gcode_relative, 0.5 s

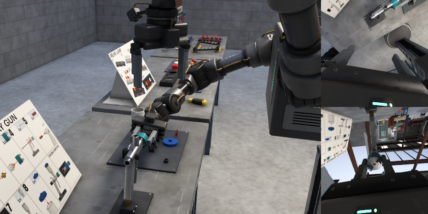R 500 189 157, -3 100 0, -99 -3 -14, 40. L 400 360 408, 0 0 -100, -65 -76 0, 110. Base. Camera 221 1080 624, 22 -91 -36, -97 -25 2

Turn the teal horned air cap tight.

T1 G91 G1 X0.1 Y-0.7 Z0.0 A-4.3 B64.0 C-2.6 S30.1
